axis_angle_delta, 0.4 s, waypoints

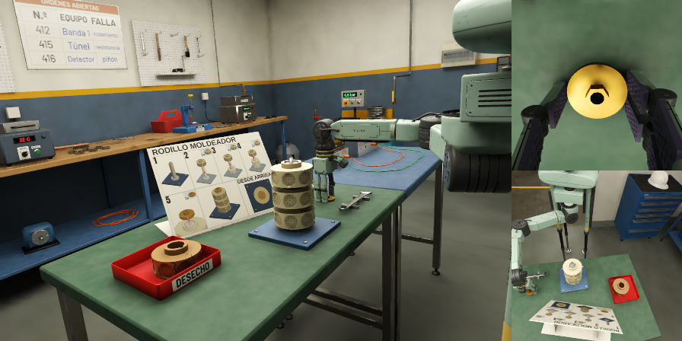R 787 -209 818, 0 0 -100, -17 99 0, 57. Base. Camera -29 759 1213, 77 -60 -22, -63 -77 -8

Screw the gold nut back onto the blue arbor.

position: 0.0 0.0 0.0; rotation: 0.05 -0.04 -1.00 0.2; gripper: 4.7
base: 0.0 0.0 0.0
